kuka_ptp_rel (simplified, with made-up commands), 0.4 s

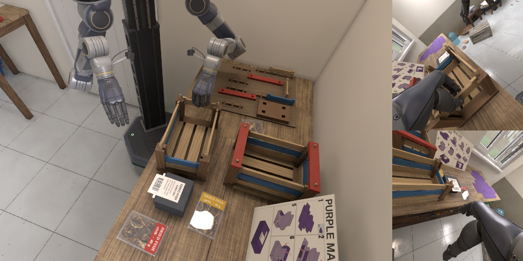R joints 82 28 -76 139 27 -104 18, 357 -235 193, 0 0 -100, 100 0 0, 96, tips 15 -12 123, 21 106 124, 4 106 125, -13 107 122, -28 104 102. L joints 61 44 -87 122 49 -76 1, 386 80 148, 1 -2 -100, -64 77 -2, 3, tips 16 -37 125, 21 -56 126, 5 -54 125, -13 -50 122, -28 -50 109. Torso joints 575. Base. Camera 986 -271 826, -53 32 -78, 44 90 6

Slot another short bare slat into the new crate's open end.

R: PTP_REL {A1 -0.09, A2 0.05, A3 0.06, A4 -0.05, A5 0.02, A6 0.01, A7 0.04}
L: PTP_REL {A1 10.25, A2 -5.88, A3 -14.98, A4 -6.95, A5 -6.51, A6 11.41, A7 -7.41}
L: GRIP(0.0)
